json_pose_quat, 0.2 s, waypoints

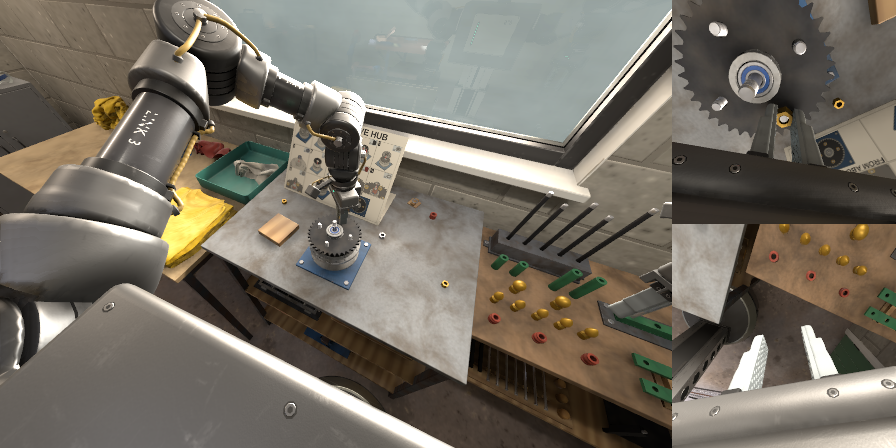R 430 -359 251, 0 0 -100, 54 -84 0, 39. L 536 182 133, 0 0 -100, 77 64 0, 16. Base. Head 22 49. Camera 122 30 606, 61 25 -75, 38 -92 0
{"right": {"position": [0.430, -0.359, 0.251], "rotation": [0.002, 0.959, 0.283, 0.001], "gripper": 0.039}, "left": {"position": [0.536, 0.182, 0.133], "rotation": [0.001, -0.424, -0.906, -0.001], "gripper": 0.016}, "base": [0.000, 0.000, 0.000], "head": [0.391, 0.852]}

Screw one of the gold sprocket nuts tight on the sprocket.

{"right": {"position": [0.430, -0.360, 0.251]}, "left": {"position": [0.537, 0.181, 0.133], "rotation": [0.001, -0.654, -0.757, -0.001], "gripper": 0.000}, "base": [0.000, 0.000, -0.001]}
